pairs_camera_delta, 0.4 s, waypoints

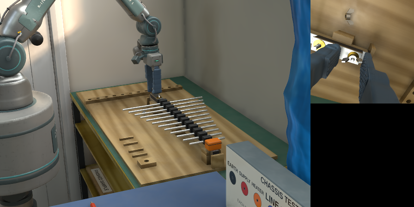R -12 -57 2017, 5 95 32, -39 -28 88, 37. Base. Camera 707, -5 -94 -33

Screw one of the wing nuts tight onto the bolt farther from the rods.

position x=-4 y=+1 z=-4 rotation rx=-0.4 ry=-17.2 rz=-5.9 grip=-16 | base forward=+0 left=+0 turn_left=+0.0
